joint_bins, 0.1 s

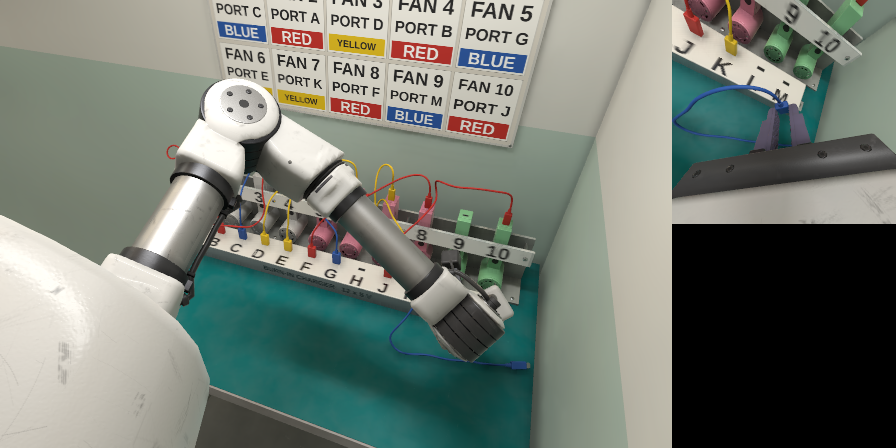R joints -13 109 114 122 130 77 14, 703 -271 94, 71 -1 -70, 49 -71 51, 16. Torso joints 645. Base. Camera 186 -260 691, 69 31 -65, 40 -92 -1

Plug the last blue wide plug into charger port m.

131 129 132 121 125 125 166 0 128 128 128 128
